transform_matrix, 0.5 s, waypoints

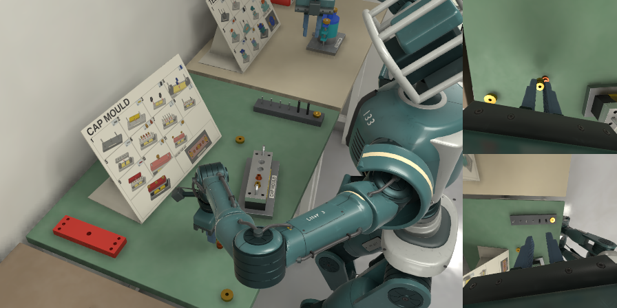R 379 -381 301, 0 0 -100, -97 -25 0, 24. L 404 272 62, 0 -2 -100, -4 -100 2, 14. Base. Camera 61 967 1046, 29 -68 -68, -92 -40 1
right matrix: 0.247 -0.969 0.001 0.379 -0.969 -0.247 -0.002 -0.381 0.002 0.000 -1.000 0.301; gripper: 0.024
left matrix: 0.999 -0.040 0.003 0.404 -0.040 -0.999 -0.024 0.272 0.004 0.024 -1.000 0.062; gripper: 0.014
base: 0.000 0.000 0.000

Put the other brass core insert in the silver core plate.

right matrix: 0.248 -0.969 0.001 0.379 -0.969 -0.248 -0.002 -0.381 0.002 0.000 -1.000 0.301
left matrix: 0.870 -0.492 -0.039 0.395 -0.494 -0.867 -0.065 0.091 -0.002 0.076 -0.997 0.106; gripper: 0.000
